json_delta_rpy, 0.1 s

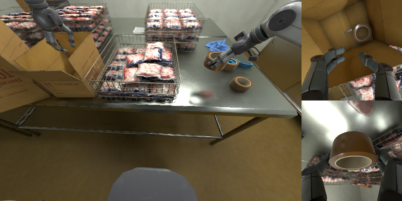R 685 -311 188, 38 36 -85, -72 69 -3, 95, tips 0 -54 146, 12 58 147, -12 59 147. L 676 447 245, 6 1 -100, 93 -38 5, 34, tips 0 26 145, 12 -25 147, -12 -25 146. Camera 189 5 483, 59 4 -80, 5 -100 -1

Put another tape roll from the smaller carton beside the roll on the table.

{"right": {"position": {"x": 4.2, "y": -25.0, "z": -15.8}, "rotation": {"roll": 0.4, "pitch": 0.3, "yaw": -0.9}, "grip": 0.64}, "left": {"position": {"x": 6.2, "y": 6.9, "z": -22.6}, "rotation": {"roll": 0.4, "pitch": -0.2, "yaw": -1.9}}}
